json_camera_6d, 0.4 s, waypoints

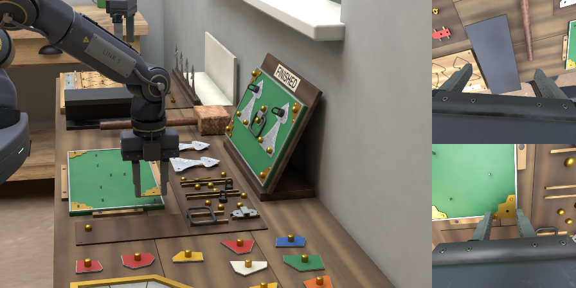R -131 92 1429, -1 94 33, 98 -6 20, 41. L -245 -274 1909, -1 95 32, -13 32 -94, 110. Base. Camera 590, 1 -95 -32
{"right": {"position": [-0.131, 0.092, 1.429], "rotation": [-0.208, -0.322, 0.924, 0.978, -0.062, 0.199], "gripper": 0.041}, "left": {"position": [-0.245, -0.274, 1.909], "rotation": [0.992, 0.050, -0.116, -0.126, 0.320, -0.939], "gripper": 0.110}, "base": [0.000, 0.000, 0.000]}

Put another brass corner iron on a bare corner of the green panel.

{"right": {"position": [-0.131, 0.096, 1.430], "rotation": [-0.200, -0.320, 0.926, 0.980, -0.052, 0.193], "gripper": 0.033}, "left": {"position": [-0.245, -0.275, 1.909], "rotation": [0.992, 0.049, -0.116, -0.126, 0.321, -0.939], "gripper": 0.110}, "base": [0.000, 0.000, 0.000]}
